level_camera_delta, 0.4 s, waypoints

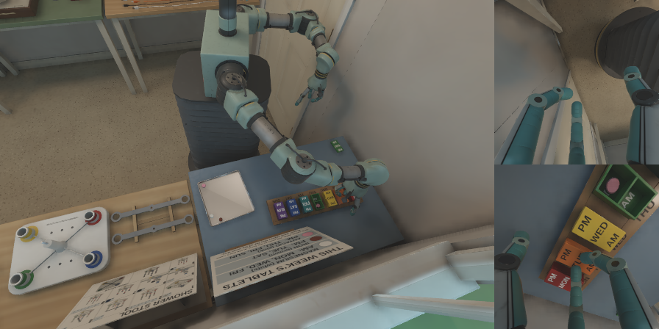R 492 904 345, 1 100 1, -26 -1 97, 60, tips 0 -84 146, 14 7 146, -13 6 146. L 397 860 861, 0 100 0, -88 0 -47, 61, tips 0 85 146, 13 -8 146, -14 -7 146. Base. Camera 959, 7 88 47, 100 -7 0

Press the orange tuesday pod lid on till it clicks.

R500495497499500501504i499503503m498506503 L502501499500500500500t500500500i500500500m500500500 B500500500
